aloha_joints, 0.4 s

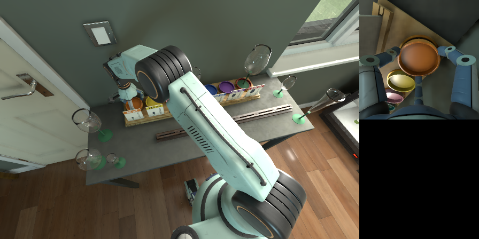R joints -31 57 63 -4 55 33, 536 336 48, -1 0 -100, 100 0 -1, 85, tips 0 -51 146, 44 24 146, -44 24 147. Torso joints 286. Base. Head -14 62. Camera 34 195 717, 45 -11 -88, -24 -97 0
[-0.539, 0.988, 1.098, -0.070, 0.957, 0.580, 0.60, 0.000, -0.051, 0.146, 0.044, 0.024, 0.146, -0.044, 0.024, 0.147, 0.286, 0.000, 0.000, 0.000, -0.240, 1.086]

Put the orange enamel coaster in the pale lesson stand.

[-0.539, 0.995, 1.097, -0.070, 0.951, 0.579, 0.49, 0.000, -0.038, 0.145, 0.021, 0.015, 0.142, -0.021, 0.013, 0.143, 0.286, 0.000, 0.000, 0.000, -0.238, 1.086]
